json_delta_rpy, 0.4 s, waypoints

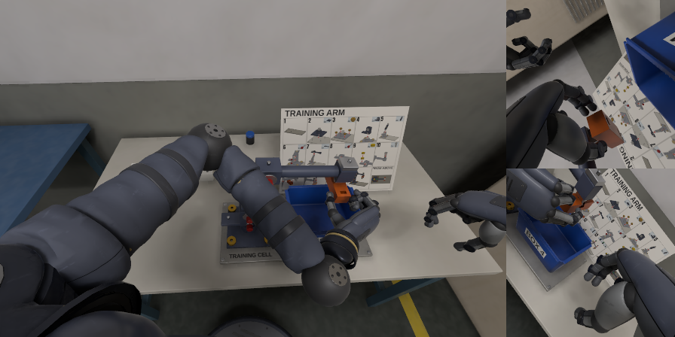R 431 -280 242, 0 0 -100, 71 71 0, 41, tips 15 18 124, 23 75 125, 6 75 126, -10 40 66, -21 39 60. L 462 -82 230, 92 35 -17, -34 94 3, 46, tips 15 -16 125, 23 -77 126, 6 -78 125, -10 -40 63, -22 -39 56. Base. Head 19 48. Camera 124 26 650, 63 22 -75, 33 -94 0

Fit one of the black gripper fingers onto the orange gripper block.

{"right": {"position": {"x": -0.2, "y": -0.2, "z": 0.1}, "thumb": {"thumb_x": 0.7, "thumb_y": -0.1, "thumb_z": 0.0}, "middle": {"middle_x": 0.2, "middle_y": 0.4, "middle_z": 0.1}, "ring": {"ring_x": -0.1, "ring_y": 0.0, "ring_z": 0.5}, "little": {"little_x": 0.2, "little_y": 0.0, "little_z": 0.1}}, "left": {"position": {"x": -20.1, "y": -8.4, "z": 20.5}, "thumb": {"thumb_x": -0.2, "thumb_y": 0.4, "thumb_z": 0.0}, "index": {"index_x": 0.0, "index_y": 0.4, "index_z": 0.0}, "middle": {"middle_x": 0.0, "middle_y": -0.1, "middle_z": 0.0}, "ring": {"ring_x": 0.0, "ring_y": 0.0, "ring_z": 3.2}, "little": {"little_x": 0.2, "little_y": 0.0, "little_z": 2.4}}, "base": {"forward": -0.1, "left": 0.0, "turn_left": 0.0}, "head": {"pan": -0.1, "tilt": 0.0}}
